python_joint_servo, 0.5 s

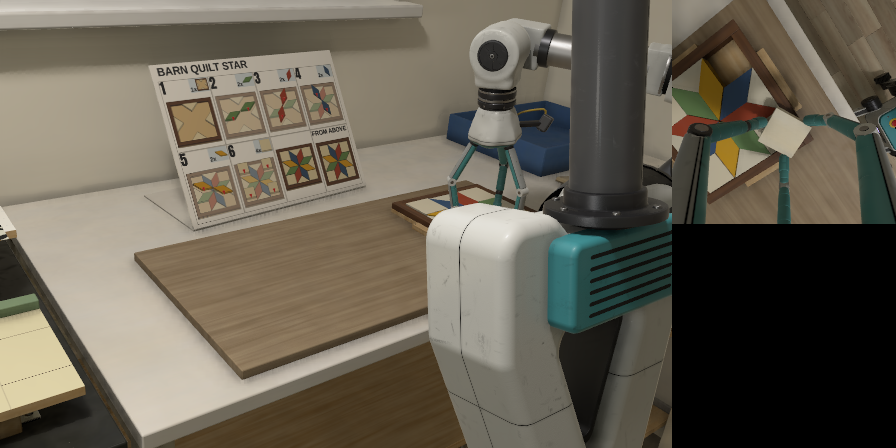R joints 138 73 -119 103 -85 97 90, 506 -405 852, -4 -12 -99, -47 88 -9, 61, tips 0 -33 199, 33 19 199, -34 20 199. Torso joints 178. Base. Camera -221 446 1316, 74 -53 -41, -56 -83 7
arm.servo_j([2.412, 1.268, -2.076, 1.795, -1.486, 1.698, 1.567])
arm.gripper.move(0.061)
arm.move_thumb(0.000, -0.033, 0.199)
arm.move_index(0.033, 0.019, 0.199)
arm.move_middle(-0.034, 0.020, 0.199)
torso.move(0.178)
base.move(0.000, 0.000, 0.000)

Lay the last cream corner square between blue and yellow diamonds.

arm.servo_j([2.405, 1.363, -2.087, 1.478, -1.538, 1.709, 1.545])
arm.gripper.move(0.046)
arm.move_thumb(0.000, -0.033, 0.200)
arm.move_index(0.028, 0.017, 0.199)
arm.move_middle(-0.028, 0.019, 0.199)
torso.move(0.179)
